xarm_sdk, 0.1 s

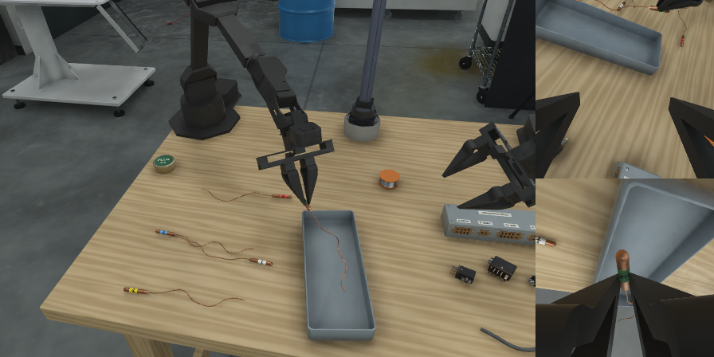R 435 -52 101, 47 38 -79, -61 79 2, 7. L 407 211 166, 15 -72 -68, -88 -41 24, 66. Camera 1011 88 629, -73 -28 -62, -32 95 -4
right.set_servo_cartesian([434.5, -51.8, 101.4, 178.8, 37.6, -143.0])
right.set_gripper_position(88)
left.set_servo_cartesian([406.8, 211.1, 166.2, 160.4, -43.5, -51.1])
left.set_gripper_position(850)

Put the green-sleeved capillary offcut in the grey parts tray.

right.set_servo_cartesian([434.1, -24.6, 92.0, 180.2, 37.9, -145.9])
right.set_gripper_position(46)
